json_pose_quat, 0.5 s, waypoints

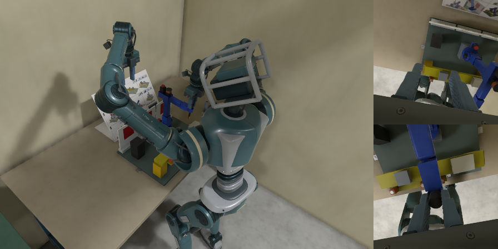R 288 -24 346, 8 3 -100, 25 -97 -1, 19. L 441 230 488, 0 0 -100, 25 -97 0, 44. Base. Camera -382 635 1029, 55 -52 -65, -63 -77 9
{"right": {"position": [0.288, -0.024, 0.346], "rotation": [0.008, -0.991, -0.125, -0.042], "gripper": 0.019}, "left": {"position": [0.441, 0.230, 0.488], "rotation": [0.002, -0.992, -0.124, 0.002], "gripper": 0.044}, "base": [0.000, 0.000, 0.000]}

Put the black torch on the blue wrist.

{"right": {"position": [0.288, -0.024, 0.345], "rotation": [0.015, -0.991, -0.125, -0.042], "gripper": 0.059}}
